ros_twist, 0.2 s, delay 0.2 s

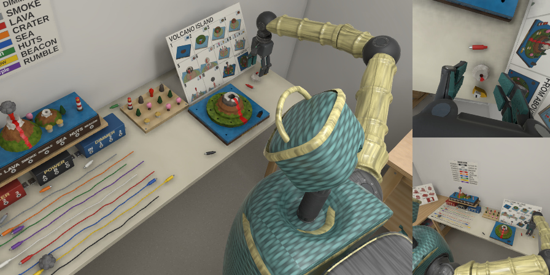R 836 -525 73, 0 1 -100, 99 12 0, 68. Base. Camera -184 469 1204, 52 -39 -76, -53 -85 6

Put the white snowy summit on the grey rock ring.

twist: {linear: {x: -0.001, y: 0.000, z: -0.005}, angular: {x: 0.00, y: 0.00, z: 0.00}}
gripper: {position: 0.068}
cmd_vel: {linear: {x: 0.000, y: 0.000}, angular: {z: 0.00}}
